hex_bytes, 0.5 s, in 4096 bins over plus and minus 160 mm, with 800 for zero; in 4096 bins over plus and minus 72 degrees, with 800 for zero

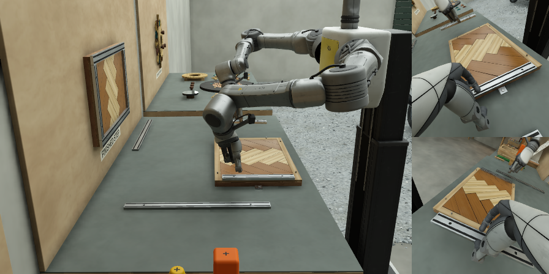R 147 491 1655, 25 96 12, -1 12 -99, 11, tips 17 32 122, 19 70 124, 7 49 67, -11 47 60. L 99 501 1142, 25 95 -17, -2 -17 -98, 20, tips 16 -25 122, 18 -76 124, 7 -47 80, -11 -44 71. Base. Camera 579, -1 32 95, 100 2 0

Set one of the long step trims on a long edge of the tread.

8168027FA804802801FFF8008008008008008008008008008008008008158057FC803802801CCF800800800800800800800800800800800800A899BB7FB
